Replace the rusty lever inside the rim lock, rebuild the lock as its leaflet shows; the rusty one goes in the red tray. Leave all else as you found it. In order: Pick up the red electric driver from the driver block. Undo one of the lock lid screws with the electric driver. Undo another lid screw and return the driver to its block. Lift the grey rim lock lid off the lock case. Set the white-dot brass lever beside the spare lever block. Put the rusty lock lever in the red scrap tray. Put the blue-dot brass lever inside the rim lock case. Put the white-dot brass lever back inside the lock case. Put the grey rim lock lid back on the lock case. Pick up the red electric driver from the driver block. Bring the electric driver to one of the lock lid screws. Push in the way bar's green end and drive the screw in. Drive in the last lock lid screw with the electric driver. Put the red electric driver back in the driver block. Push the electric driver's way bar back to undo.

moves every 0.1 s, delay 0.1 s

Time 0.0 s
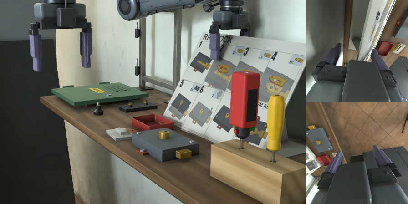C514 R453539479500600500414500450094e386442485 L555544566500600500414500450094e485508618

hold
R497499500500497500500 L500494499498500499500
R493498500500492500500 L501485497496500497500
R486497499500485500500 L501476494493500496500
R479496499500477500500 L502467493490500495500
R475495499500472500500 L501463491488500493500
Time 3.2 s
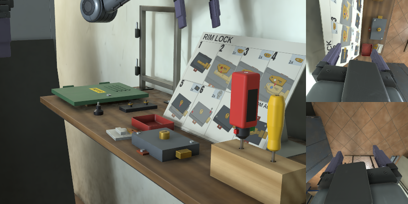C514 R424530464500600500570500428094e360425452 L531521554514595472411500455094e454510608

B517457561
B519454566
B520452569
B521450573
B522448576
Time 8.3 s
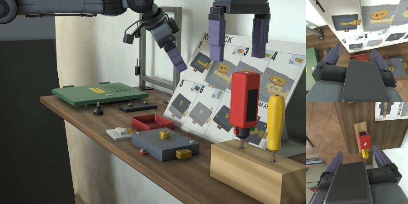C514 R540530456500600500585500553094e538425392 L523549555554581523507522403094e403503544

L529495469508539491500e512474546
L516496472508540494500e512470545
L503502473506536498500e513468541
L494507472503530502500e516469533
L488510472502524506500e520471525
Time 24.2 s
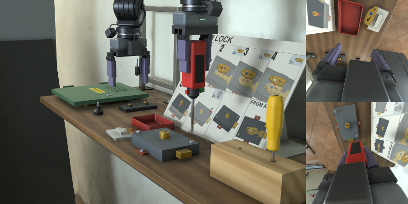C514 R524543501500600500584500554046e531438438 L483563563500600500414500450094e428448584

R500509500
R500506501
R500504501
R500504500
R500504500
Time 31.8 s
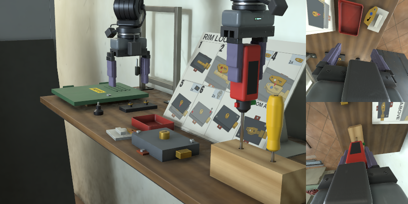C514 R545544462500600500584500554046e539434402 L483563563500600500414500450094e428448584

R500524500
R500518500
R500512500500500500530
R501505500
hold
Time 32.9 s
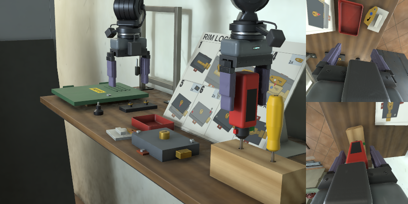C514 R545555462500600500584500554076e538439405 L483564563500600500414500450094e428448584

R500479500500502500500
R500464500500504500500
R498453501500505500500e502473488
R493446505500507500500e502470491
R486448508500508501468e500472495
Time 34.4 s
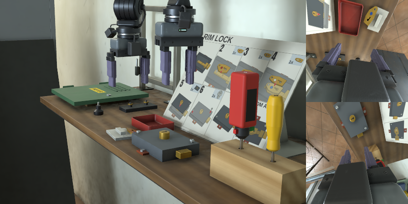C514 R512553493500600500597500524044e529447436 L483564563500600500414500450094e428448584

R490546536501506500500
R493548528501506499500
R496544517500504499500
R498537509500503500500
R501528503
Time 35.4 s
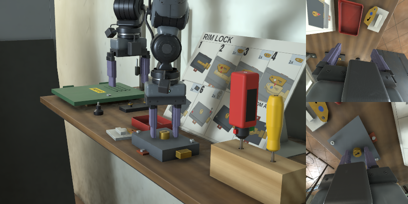C514 R508586509500600500599500513044e508468453 L483564563500600500414500450094e428448584

hold
hold
R500500500500500500469
hold
hold
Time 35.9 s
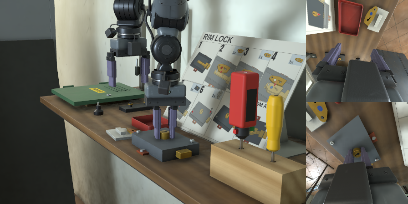C514 R508586509500600500599500513025e508468453 L483564563500600500414500450094e428448584

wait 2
R500498500
R500496500 L500501499500500500460
R500492501 L503502493500500500460
R501489500 L507504485500500500460
R501488499 L513508474500500500461
R500486497 L517511465
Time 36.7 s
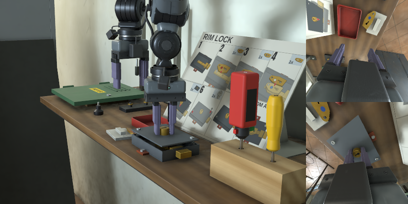C514 R508582509500600500599500513025e511466452 L486566557500600500414500450060e433451581

R496488485 L520513458
R491492470 L522514454e531515472
R488496458 L522516451e531515468
R489498453 L522516452e529517464
R496500451 L522516453e527518461
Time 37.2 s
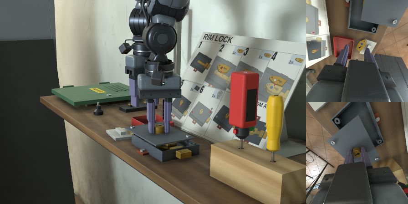C514 R503579492501600500599499513025e522463437 L498574531500600500414500449049e449460565

R505500451e519493462 L522516453e524517459
R515499454e518491463 L519517458500499500500e520516459
R520499459e515490465 L516516465
R518499470e510492473 L511514477
R514499481e506494483 L507511487
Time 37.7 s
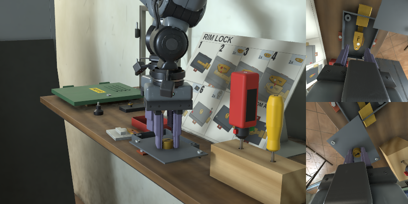C514 R510579468500600500599500513025e531459418 L507583510500600500414500449049e459468544

R507499493 L503506496
hold
hold
hold
R501499500
L501501500
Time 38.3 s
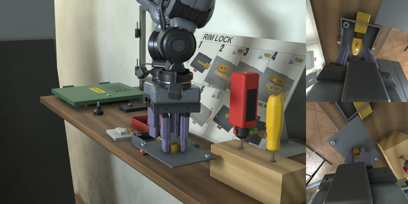C514 R512579466500600500599500513025e532458416 L508584509500600500414500449049e459469542

L502507499
L503512499
L502510499
L501505500
hold
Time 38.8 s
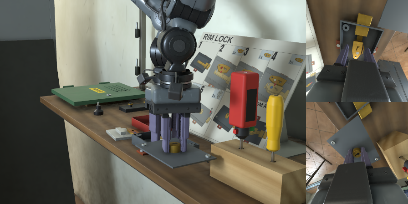C514 R512579466500600500599500513025e532458416 L509588509500600500414500449049e459472538

hold
L500500500500500500460
L500500500500500500460
L500500500500500500460
hold
L500500500500500500460
hold
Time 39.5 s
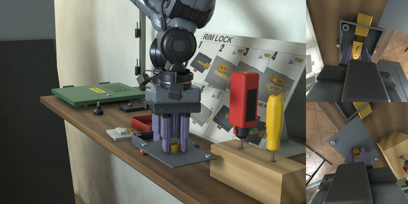C514 R512579467500600500599500513025e532458416 L509589509500600500414500449028e459472538

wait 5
L501499500
L501497500
L501493500
L500490500
L500489500
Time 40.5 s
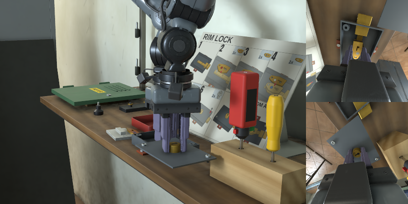C514 R512579467500600500599500513025e532458416 L509586509500600500414500449028e459470540

L499488502
L493486510
L485487520
L475492532
L468498541e475491543
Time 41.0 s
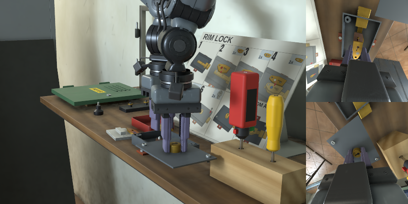C514 R512579467500600500599500513025e532458416 L504580515500600500414500449028e454466553

L464503545e470491542
L464505545e468493538
L464507545e467494533
L464510545e467494529
L466513543e469497523
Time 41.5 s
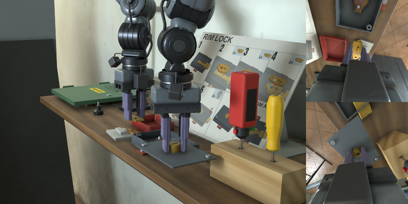C514 R512579467500600500599500513025e532458416 L484582540500600500414500449028e437462573

L470515539e473499517
L478517528e482502509
L487518517
L495515507
L499510502
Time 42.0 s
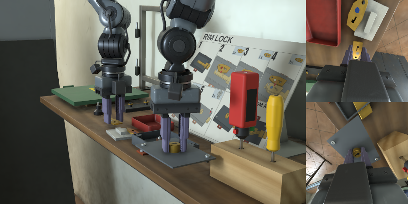C514 R512579466500600500599500513025e532458416 L472591556500600500414499449028e429465577

L500506500
L500503500500500500513
L501501500
hold
hold
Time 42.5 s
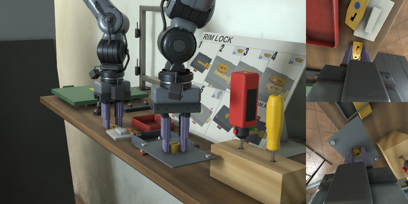C514 R512579467500600500599500513025e532458416 L472594556500600500414500449038e429466576

hold
hold
L500495500
L501490498
L507485492
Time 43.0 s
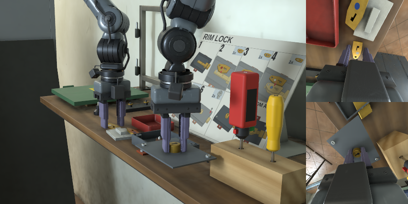C514 R512579467500600500599500513025e532458416 L472591556500600500414500449041e429464577

L514482482500500500508
L525484469
L533489459e531502479
L537493453e536505471
L537495452e534508467
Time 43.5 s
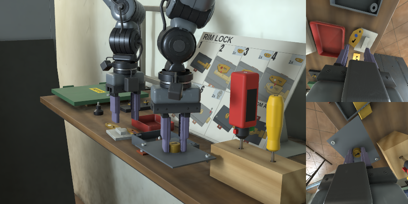C514 R512579467500600500599500513025e532458416 L486584538500600500414500449049e441464569

L536498453e532509463
L536499453e531508459
L534500456e528507457
L530501462
L521503473
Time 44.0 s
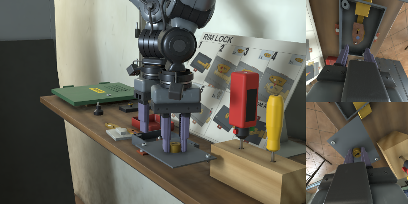C514 R512579467500600500599500513025e532458416 L505584513500600500414500449049e457469547

L512505484
L505504493
hold
L501500501
hold
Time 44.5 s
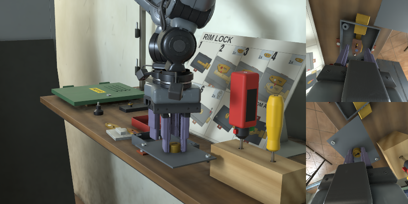C514 R512579467500600500599500513025e532458416 L508585509500600500414500449049e459470540

L501501500
L500506500
L500512500
L500511500
L500505500
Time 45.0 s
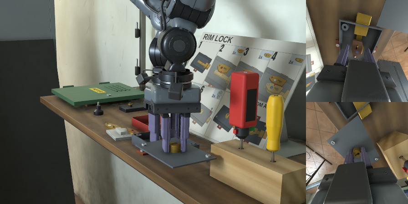C514 R512579466500600500599500513025e532458416 L508589509500600500414500449049e459473538

L501501501
hold
L500500500500500500460
L500500500500500500460
L500500500500500500460
hold
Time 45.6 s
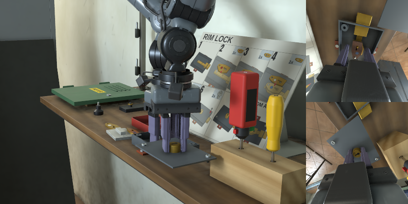C514 R512579467500600500599500513025e532458416 L508590509500600500414500449046e459473537

L500500500500500499461
hold
L500500500500500500500
L501500500
hold
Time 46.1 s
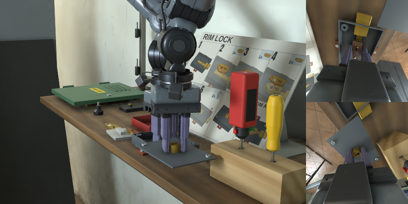C514 R512579467500600500599500513025e532458416 L508589509500600500414500449032e459473538

hold
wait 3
L500499500
L500497500
L500493501
L501490500
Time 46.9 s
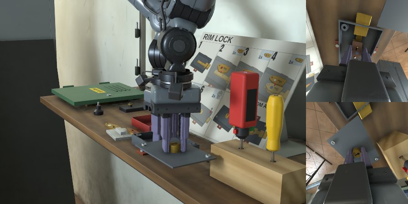C514 R512579466500600500599500513025e532458416 L508588509500600500414500449032e459472539

L501487500
L499485502
L497488515
L496493530
L493497544e490490528
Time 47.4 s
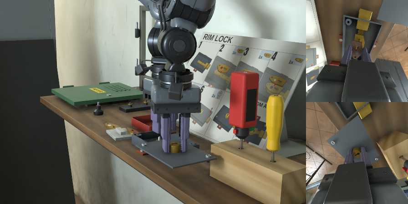C514 R512579466500600500599500513025e532458416 L507582515500600500414500449032e457468547

L491500551500501500500e488490529
L491502555e485491528
L491503554
L492503550
L493504543
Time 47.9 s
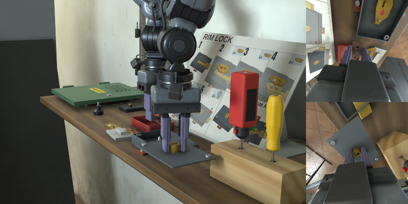C514 R512579467500600500599500513025e532458416 L502583544500600500414500450032e449464562

L495505530
L497506518
L499504507
L500501502
hold
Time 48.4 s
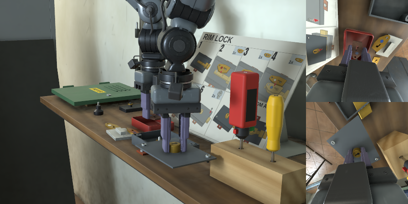C514 R512579467500600500599500513025e532458416 L501585554500600500414500450032e447464563

hold
L501506500
L501512500
L500515499
L500514500500499500500
L501510500
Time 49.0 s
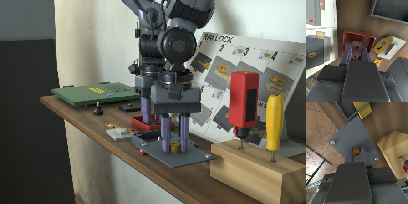C514 R512579466500600500599500513025e532458416 L501590554500600500414500450032e448469559

L500505500500500500510
L500502500
hold
hold
hold
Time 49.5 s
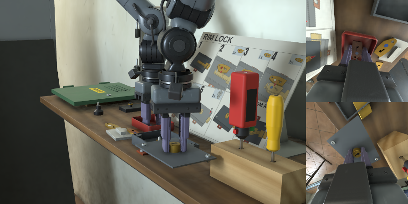C514 R512579467500600500599500513025e532458416 L501593554500600500414500449042e448470558

hold
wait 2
L500496500
L500491500
L501484501
L499481500500498501532
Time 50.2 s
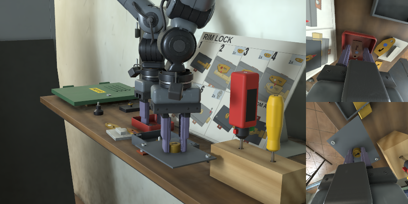C514 R512579467500600500599500513025e532458416 L501590554500600500414500449042e448467561

L494484496502490502500
L487489491503480503500e496495508
L483494487503473505500
L481498487504470506500
L479500485504469507500
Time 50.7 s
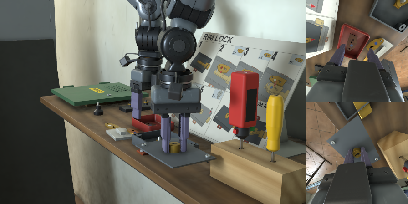C514 R512579467500600500599500513025e532458416 L495583550494600504435499424074e445466564

L478500484503469507500
L481500485503469506500
L485501487503469506500
L493503487502471506500
L501505488501475506500
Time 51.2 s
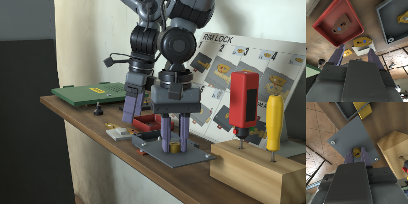C514 R512579467500600500599500513025e532458416 L485583542480598502490500401074e444473560

L503506492500482505500
L502506496500489503500
L500504500500495501500
hold
L501500501500500500500
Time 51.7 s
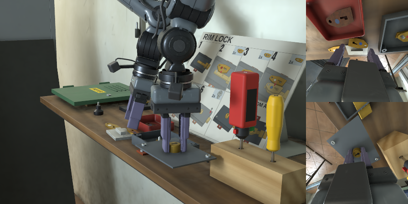C514 R512579466500600500599500513025e532458416 L485586539474597496514500401074e447475554

L501500500
hold
hold
L500503498496501501497
L501507497492501503500
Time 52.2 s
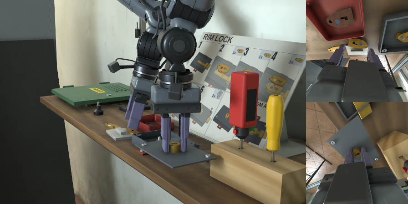C514 R512579467500600500599500513025e532458416 L486586539474596496514499401074e447475553

L501510497492501503500
L501511498495501502500
L500508499
L501504500
hold
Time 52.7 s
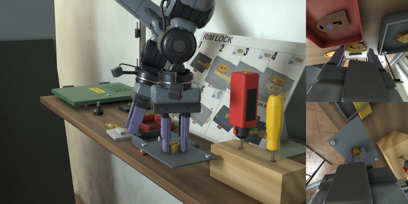C514 R512579466500600500599500513025e532458416 L486591537470594486513490401071e452477544

L500501500
L500500499500500499460
L500500500500500500460
L500500501500500500460
hold
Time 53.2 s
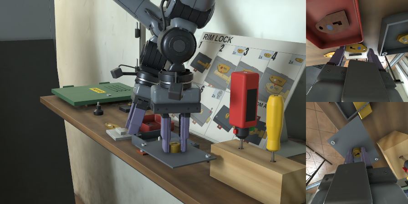C514 R512579467500600500599500513025e532458416 L486591538470595487513490401068e452478544

L500500501500500500460
L500500501500500500490
L501500500500500500490
L501500500500500500490
hold
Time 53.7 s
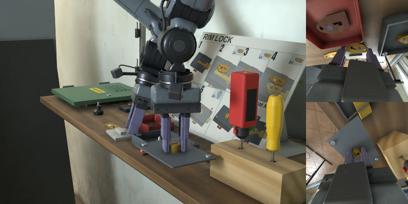C514 R512579467500600500599500513025e532458416 L486591538470595487513490401064e452478544

hold
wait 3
L500495500
L500491500501501500500
L500488501503508499500
L500487499505516498500
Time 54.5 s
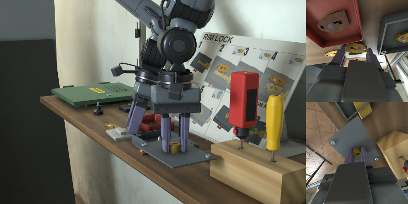C514 R512579467500600500599500513025e532458416 L486589538470595489510491401064e450476549

L500487495506523497500e501488512
L501487491505528497500e504487509
L501489487502531497500e504490506
L501491483499533497500
L502493480498533497500
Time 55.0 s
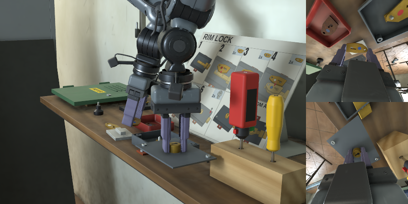C514 R512579466500600500599500513025e532458416 L486582533476597509460499408064e451470554

L503494478497533497500
L506495478497533497500
L510495480498533497500
L513495482497533498500e511489495
L515495484496533499500e512487495
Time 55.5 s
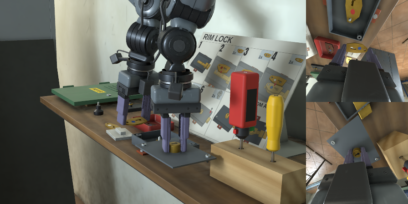C514 R512579466500600500599500513025e532458416 L489579521490598516413499451064e455466552

L518495486496533499500e511488494
L520495488496532499500e511488493
L522496489496533500500
L522498491496533500500
L521500492496533500500
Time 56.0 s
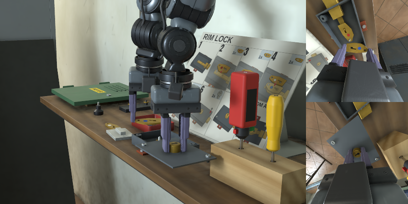C514 R512579467500600500599500513025e532458416 L500577514500599511401498513064e462460548

L517503493496533500500
L515507494496533501500e502503492
L511512495496532502500e499512491
L507515496497531502500e499512489
L504515497498528501500e499512489
